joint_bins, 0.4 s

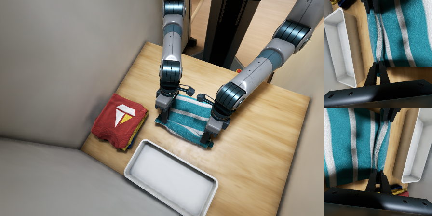R joints 10 2 -16 95 -5 -79 -66, 618 -163 58, 45 -3 -89, 88 -14 45, 12. L joints 20 -1 -29 83 2 -74 -70, 654 24 59, 44 -12 -89, -88 13 -45, 10. Torso joints 920. Camera 789 -23 812, -27 -21 -94, -31 94 -12

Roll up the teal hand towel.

124 129 127 130 124 140 131 13 124 130 126 130 124 140 130 12 128
